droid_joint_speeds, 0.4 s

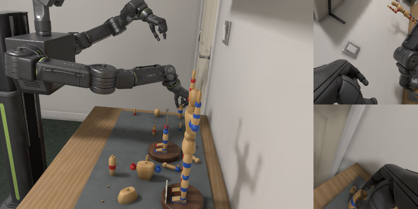R joints 85 4 -88 55 68 -53 44, 667 76 76, -5 17 -99, 96 28 0, 8, tips 13 23 105, 14 53 106, 5 36 57, -8 34 51, -18 33 47. L joints 116 56 -82 109 83 -63 17, 542 168 371, 42 1 -91, -72 61 -33, 17, tips 13 -19 104, 12 -60 105, 6 -37 62, -8 -33 55, -18 -33 50. Torso joints 586. Base. Camera 672 -1070 538, -10 92 -38, 99 13 6

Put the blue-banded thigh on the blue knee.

[0.10, 0.29, 0.07, 0.23, 0.12, -0.10, -0.12, 1.00, 0.000, 0.000, 0.000, 0.000, 0.000, 0.000, 0.000, 0.003, -0.009, 0.000, 0.002, -0.008, 0.001, 0.003, -0.008, 0.00, 0.00, 0.00, 0.00, 0.00, 0.00, 0.00, 0.79, 0.000, 0.000, 0.000, 0.000, 0.000, 0.000, 0.000, 0.000, 0.000, 0.000, 0.000, 0.000, 0.000, 0.000, 0.000, 0.001, 0.000, 0.000, 0.000]
